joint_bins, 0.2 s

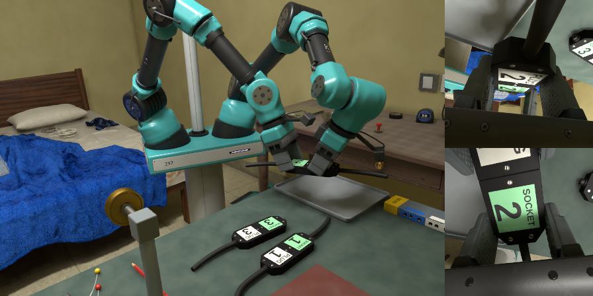R joints -31 48 105 -44 18 28, 638 101 923, 31 26 -92, 65 -76 0, 54. L joints -8 54 67 1 79 -128, 699 153 930, -34 -29 -89, 65 -76 0, 55. Camera 1414 -294 1283, -91 25 -34, 29 96 -7

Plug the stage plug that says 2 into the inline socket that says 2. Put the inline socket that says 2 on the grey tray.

128 128 127 135 128 117 120 127 128 128 127 128 126 121
